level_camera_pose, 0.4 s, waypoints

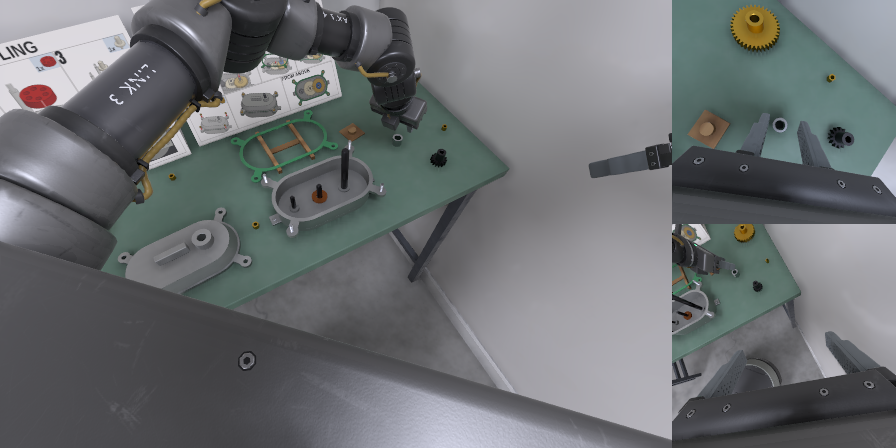R 403 311 277, -12 86 49, 97 0 22, 110. L 157 523 584, 27 86 43, 85 0 -53, 40. Base. Head 16 60. Camera 594, 0 87 50, 100 0 0
R601578319488586549597500522110 L539631396527586543585500447040 B500500500 E500500

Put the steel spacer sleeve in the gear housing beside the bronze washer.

L539643396527586544585500447040
